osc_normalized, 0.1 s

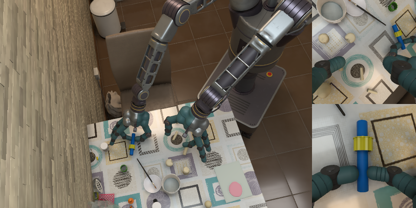R 993 -327 13, 51 6 -86, 47 -85 22, 13, tips 0 -24 208, 37 118 235, 0 17 211, -37 120 234. L 918 -56 256, 38 -26 -89, 3 -96 29, 75, tips 0 53 232, 37 -164 207, 0 -50 235, -37 -164 207. Camera 1369 235 1669, -35 -31 -89, -55 83 -7

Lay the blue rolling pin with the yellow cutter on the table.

[0.001, -0.001, 0.014, 0.000, 0.000, 0.000, 0.87, 0.000, -0.013, 0.001, 0.000, 0.000, 0.000, 0.000, 0.013, 0.001, 0.000, 0.000, 0.000, 0.000, 0.000, 0.000, 0.000, 0.000, 0.000, 0.25, 0.000, 0.000, 0.000, 0.000, 0.000, 0.000, 0.000, 0.000, 0.000, 0.000, 0.000, 0.000]
